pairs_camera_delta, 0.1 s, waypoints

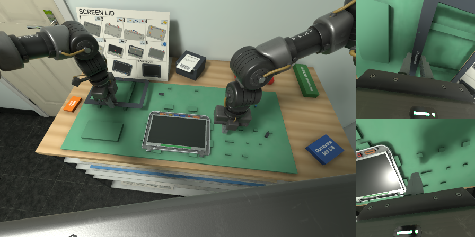R 177 43 631, 0 54 84, 99 9 -6, 0. L -279 -69 709, 0 53 85, 10 -84 53, 23. Base. Head -7 58. Camera 625, 0 -53 -85

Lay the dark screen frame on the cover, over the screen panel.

R: position x=+0 y=-1 z=+0 rotation rx=+0.2 ry=-0.2 rz=+0.0 | L: position x=+52 y=+26 z=-24 rotation rx=-0.3 ry=+0.1 rz=+0.0 grip=-9 | base forward=+0 left=+0 turn_left=+0.0 | head pan=+0.2 tilt=+0.0
